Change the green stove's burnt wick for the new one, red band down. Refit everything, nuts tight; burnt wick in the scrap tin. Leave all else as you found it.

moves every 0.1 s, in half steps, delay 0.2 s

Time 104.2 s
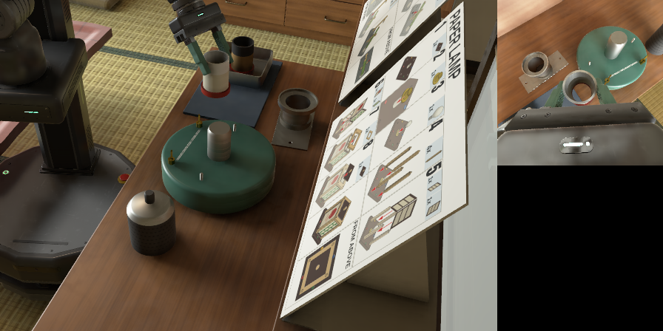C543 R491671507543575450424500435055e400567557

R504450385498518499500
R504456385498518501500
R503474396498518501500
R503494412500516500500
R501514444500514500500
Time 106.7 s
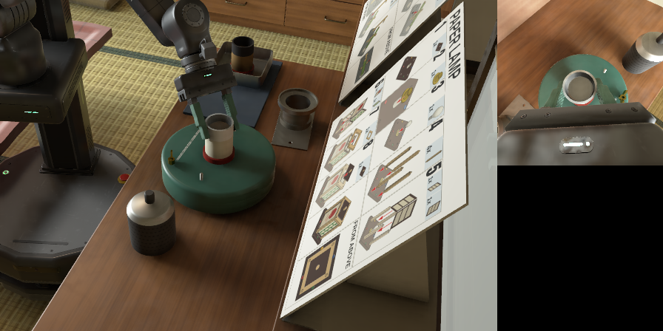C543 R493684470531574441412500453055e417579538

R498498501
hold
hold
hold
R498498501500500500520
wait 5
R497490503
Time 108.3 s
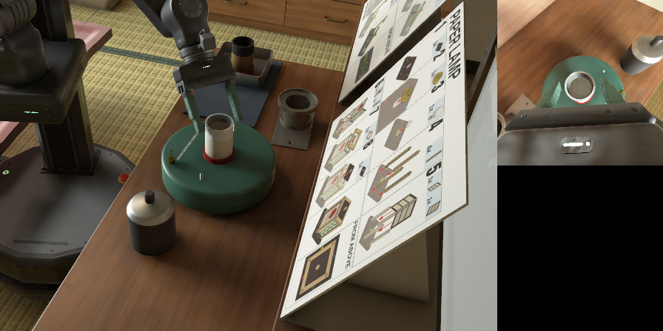C543 R492676472532574441412500453075e411574543

R525484533500496500500
R546504554498494501500
R559520573498494499500
R568526583499494498500
R570530585499492498500
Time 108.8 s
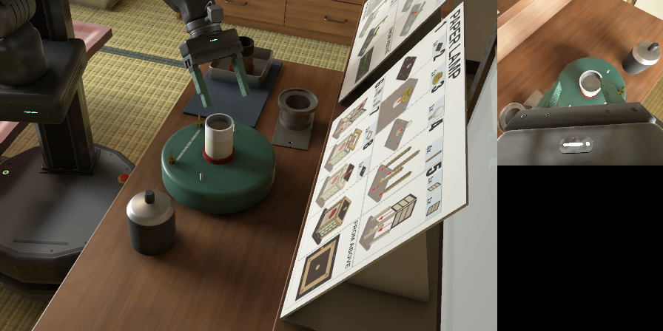C543 R499670482533574441413500450075e413574548

R573532586499492498500
R571532586499492498535
R571532586499492498500
R570532585498492499500
R568534581498492499500
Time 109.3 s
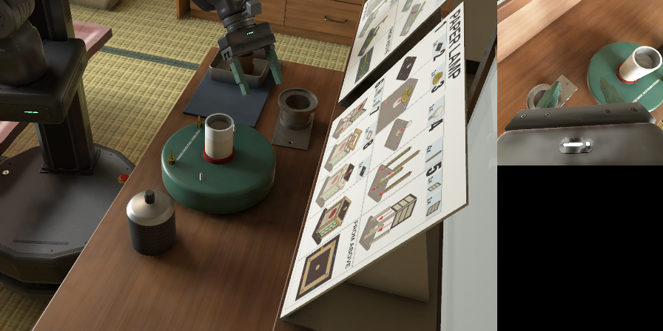C543 R519679505538573443417500445077e427582557

R556534568500492500500
R537530546
R519522524499496498500
R506510509499498498500
hold
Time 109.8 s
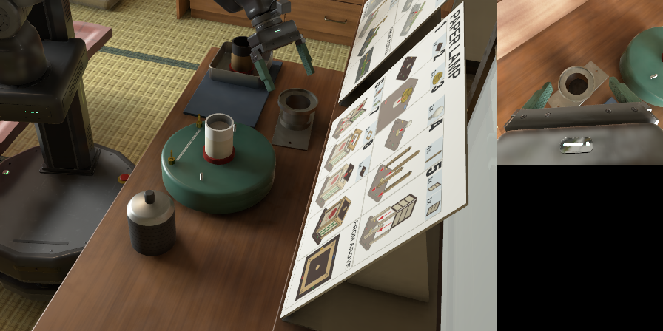C543 R534688523541572444420500440110e437591564

hold
R505518488
R511538480
R515548477
R513544480
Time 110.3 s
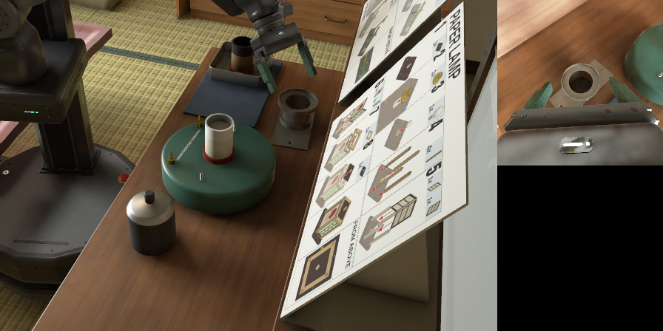C543 R536691522542572444420500440110e440594563

R510536483
R507524488
R502512493
hold
hold
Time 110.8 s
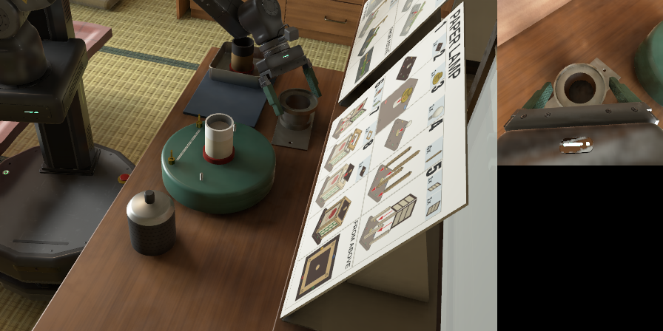C543 R539701518542572445420500440110e445600560

R498500501502500499474
hold
R498498501500500500500
hold
hold
hold
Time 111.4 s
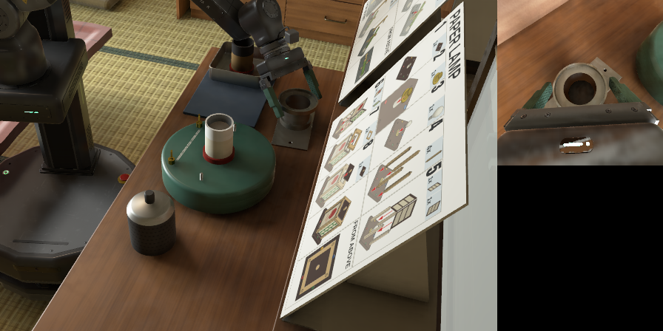C543 R539701518542572445420500440098e445600560

hold
hold
R498472499
R498444499
R498410499500504500500
R498390499500506500500
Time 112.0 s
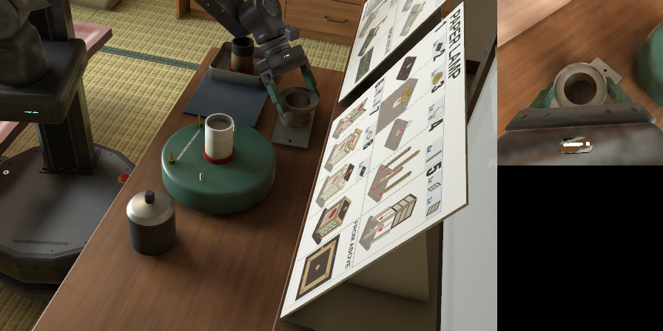C543 R539696518542572445420500439093e443597561

R495378495500506500500
R486382485499506498500
R466400466499506498500
R446422444500508500500
R430452426500508500500
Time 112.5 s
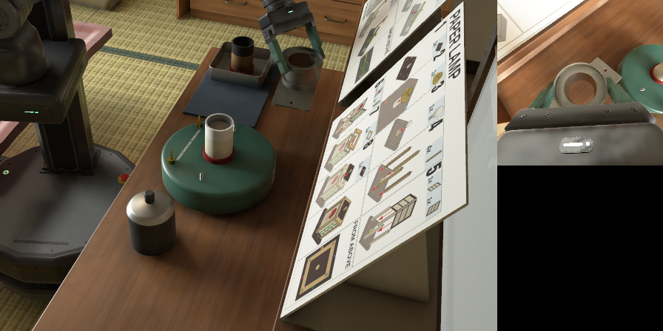C543 R535667514539572443417501444093e431585561

R421478416498506501500
R416492413498506501500
R414494413500506500500
R414494413500506500500
R417496415500506500500
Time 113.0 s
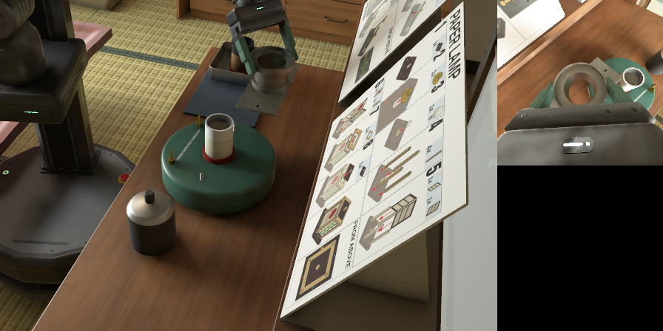C543 R514661492536572441414500449093e417576553

R420498418500506500500
R426502425500506500500
R446508446
R466512468500504500500
R484508486
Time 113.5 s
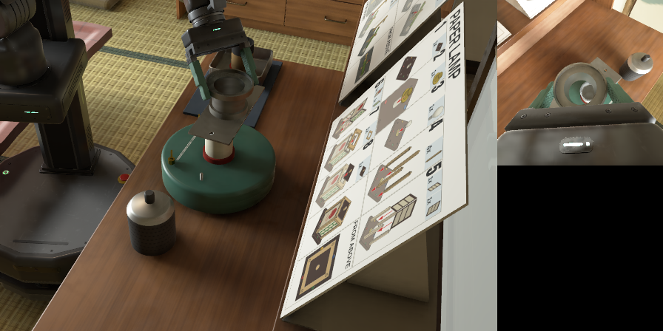C543 R495662472533572439412501453093e408572545

hold
hold
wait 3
R497496503
R497496505
hold
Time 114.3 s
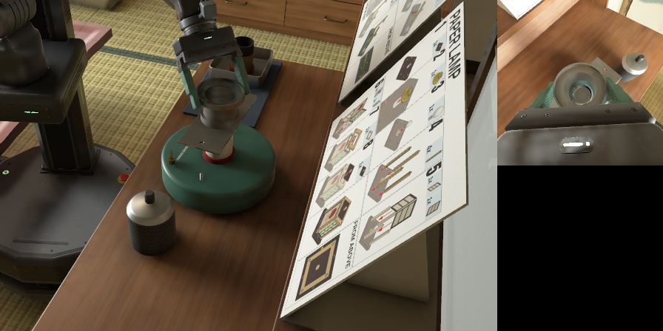C543 R493663470532572439411500454093e407572545

hold
hold
R498508501498500499500
R498518501
R498522499
R498520499
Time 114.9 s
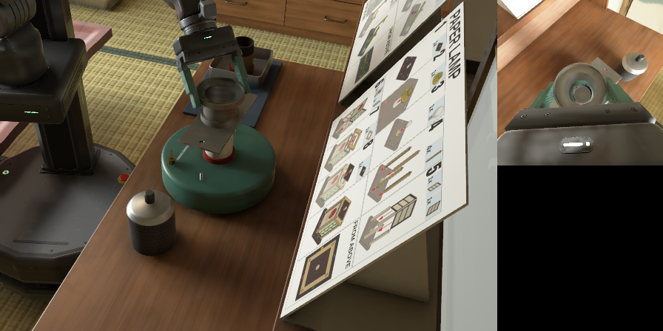C543 R493664470532572438411500454093e408573544

R498526501
R496534501
R496546501
R498552501
R499546502
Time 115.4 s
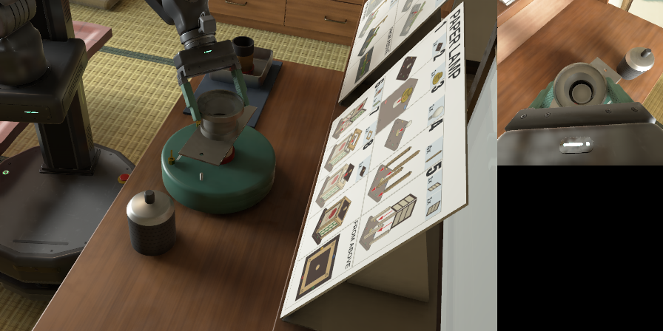C543 R493673470532572438411500454093e412575541

R499534502
R496522501
R496520501
R498516501
R498514501
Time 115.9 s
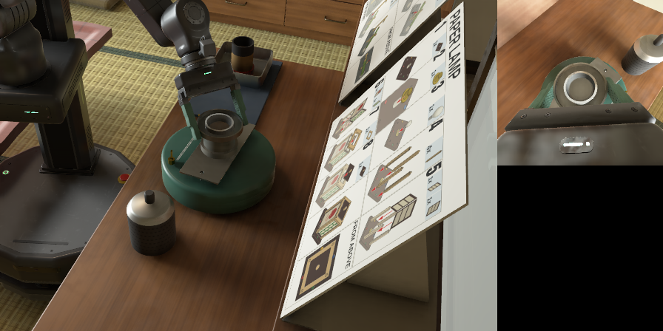C543 R493684470532572438411500454093e417579537

R499508502
R499502502
hold
hold
R498498501
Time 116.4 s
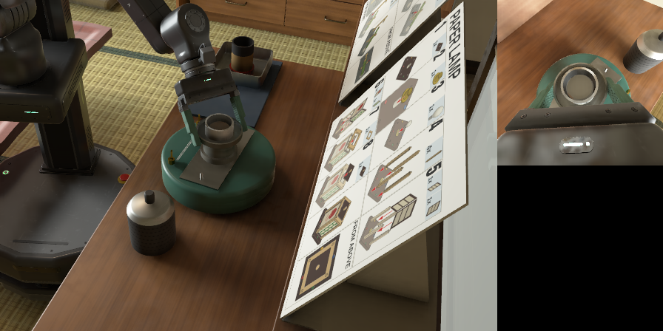C543 R493686470532572438411500454093e418580537

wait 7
R498498501500500500517
hold
hold
hold
hold
hold
R499494502
R494474508
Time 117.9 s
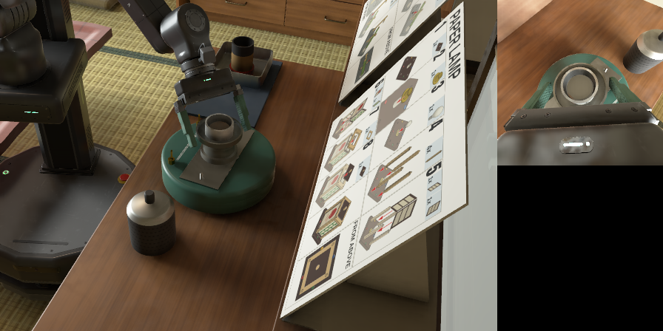C543 R493686470532572438411500454110e418580537

R491450513500502500500
R490438515502508501500
R488442516505516503500
R482458519512532505500
R476472527518548505460
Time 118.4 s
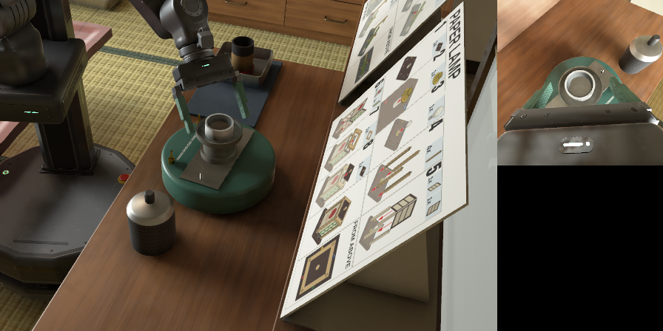C543 R491676472529573438409500458110e412575543

R468480544526566505460
R462482558532580504460
R463492562535586499500
R469504554533588493460
R477522544532588487460
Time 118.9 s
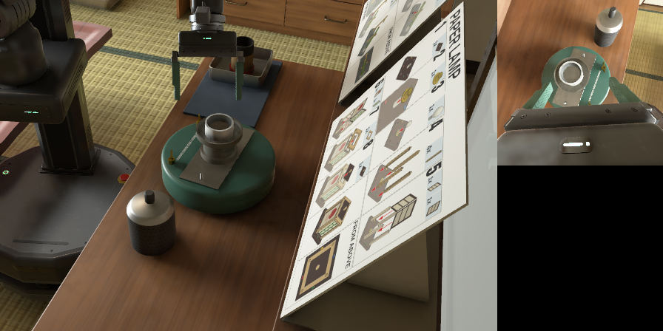C543 R484669483495586449401501513093e415575549

R482536534531588483500
R488548526527588478500
R495556518522588475500
R501562510518584474500
R503558505512574474500
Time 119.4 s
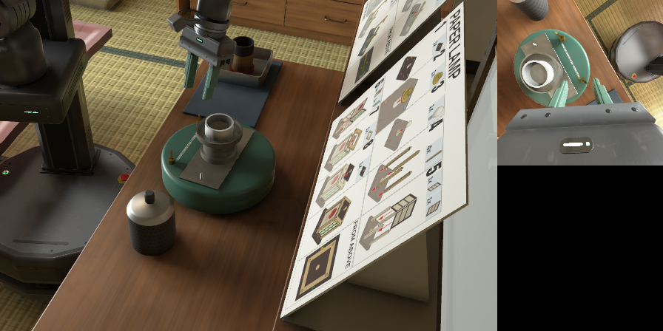C543 R480678494484598487442501581042e419579543

R503544503506556478500
R501528502502536485500
R501512502500518494500
R498504501
hold
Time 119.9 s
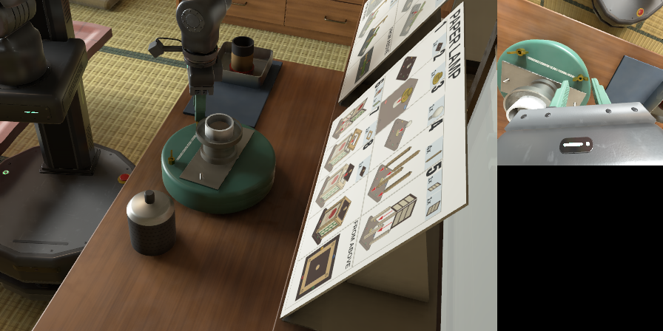C543 R481690495499600500492500600042e419580540

hold
R498512501501500498500
R498528501
R498534501
R498528501
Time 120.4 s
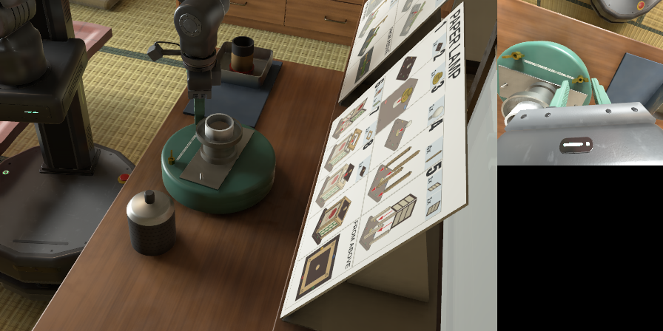C543 R481694495500600500493500600042e420581539

R496514501
R498504501
hold
R498498501500500500481
hold
hold
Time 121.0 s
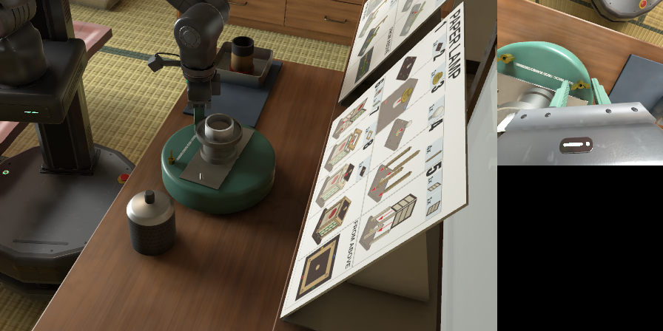C543 R481698495500600500493500600042e422582538

hold
hold
hold
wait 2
R502480501
R509464502
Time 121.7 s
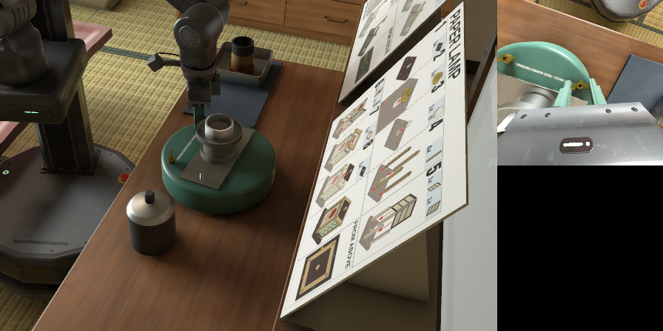C543 R480698495500600500493500600033e421582538

R526466503
R547480504
R565492497
R573500487
R559502482
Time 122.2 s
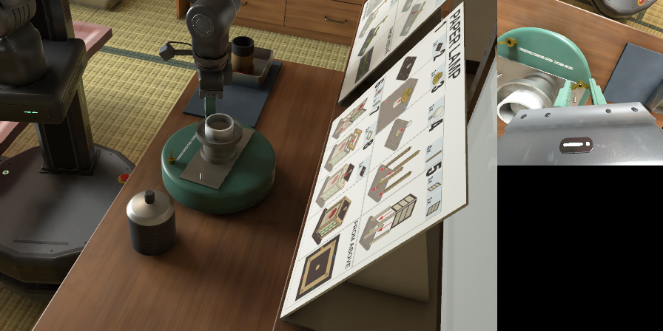C543 R490691495500600500493500600033e425584539

R538502486
R516500491
hold
hold
hold
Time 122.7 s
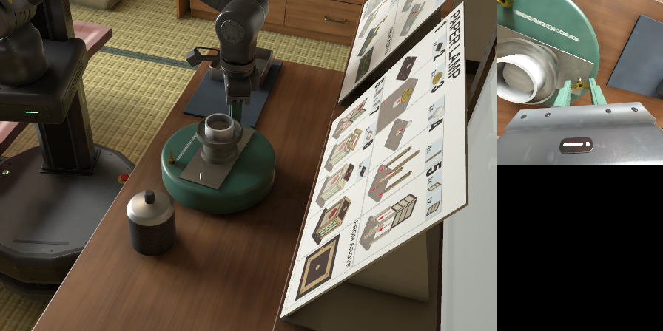C543 R500692492500600500493500600033e431590536

R498504501
R498508501
R498510501
R498510501
R499512502
R499510502
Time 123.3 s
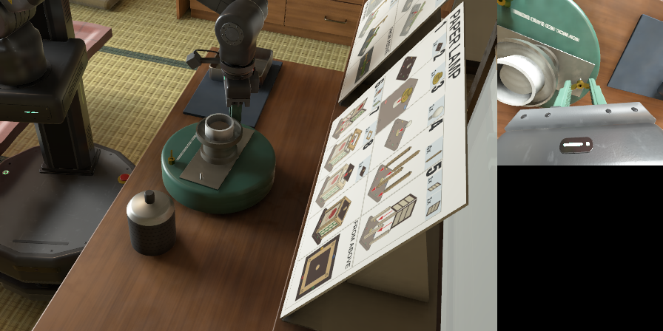C543 R500694492500600500493500600033e432591536

R498504501
hold
hold
R498500501499550498500
R498500501499598498500
R498500501500616500500
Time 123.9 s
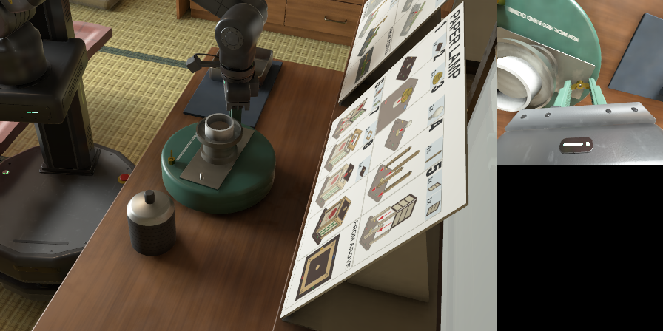C543 R500696492500600500497500600033e432591536

R498500501500618500500
R498500501500620500500
R498500499500620500500
R498500499500620500500
R498500499500620500500
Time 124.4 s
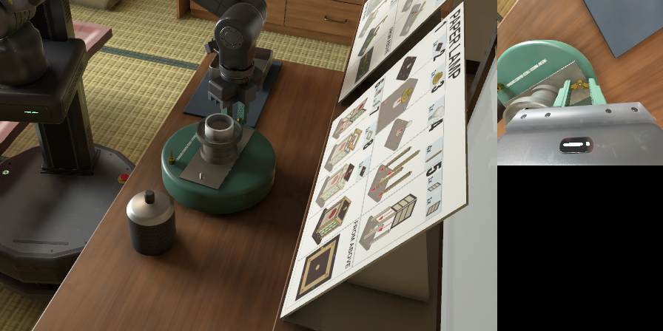C543 R500696492500600500588500548033e432591536

R496500499500618500500
R496500499501610502510
R496500499501570502506
R496500499500526500500
hold
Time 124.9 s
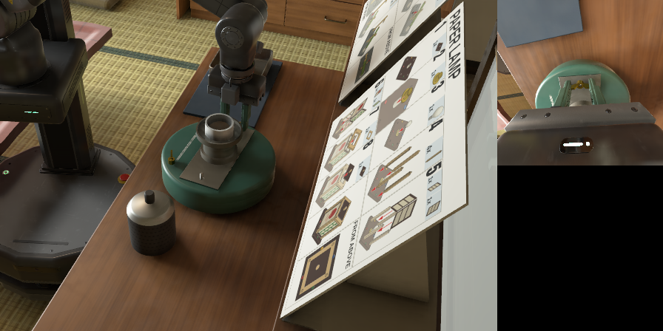C543 R500696492500600500585500448033e432591536

hold
hold
R498498501500490500500
R498498501500450500500
R498498501500406500500
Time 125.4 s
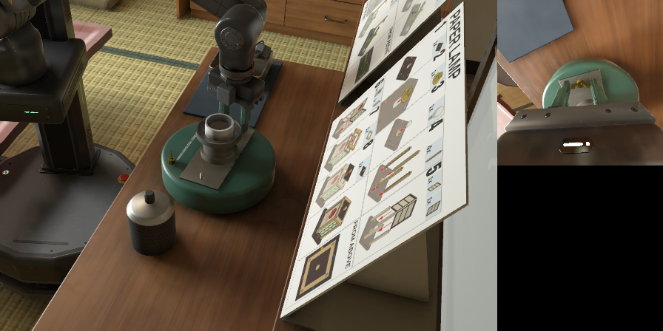C543 R500696492500600500583500444039e432591536

R500498500500386500500
R501498502500382500500
R499498502500380500500
R498498501500380500500
R498498501500382500500
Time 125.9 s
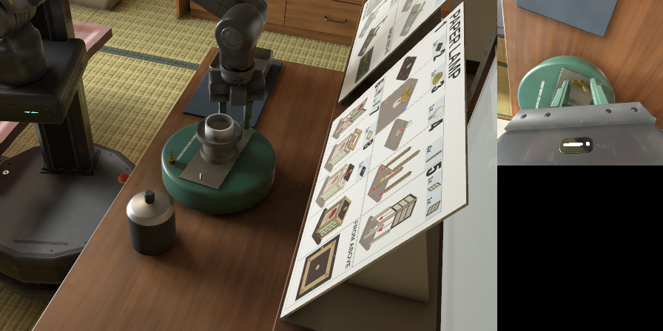C543 R500696492500600500595500532039e432591536

R498500501500382500500
R498498501500380500500
R498498501500380500500
R498498501500382500500
R498500501500382500500
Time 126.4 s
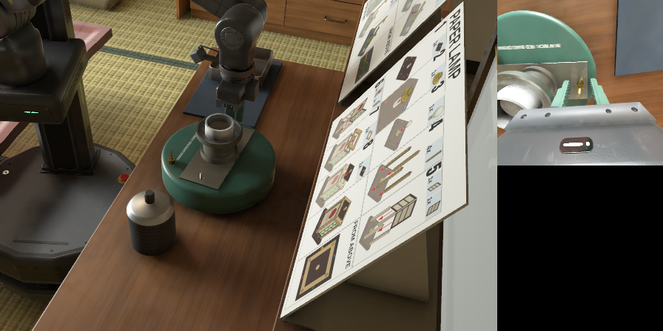C543 R500696492500600500512500599039e432591536

R498498501500380500500
R498498501500388500485
R498498501500432500500
R498500501500476500500
hold
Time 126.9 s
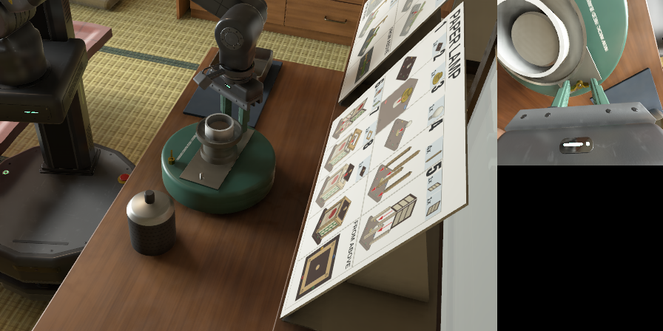C543 R500696492500600500420500560039e432591536

hold
hold
R498498501500508500500
R498498501500550500500
R498498501500596500500
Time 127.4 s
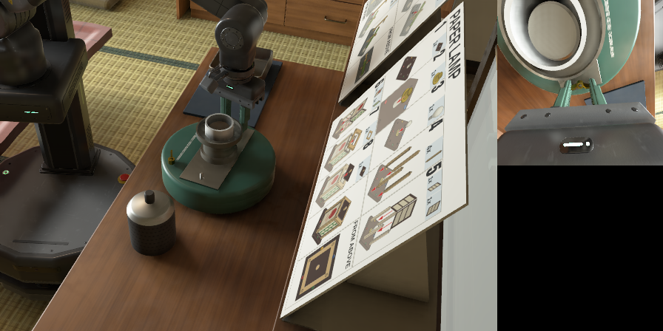C543 R500696492500600500419500558033e432592536

R498498501500616500500
R498498501500618500500
R498498501500618500500
R498498501500618500500
R498498501500620500500
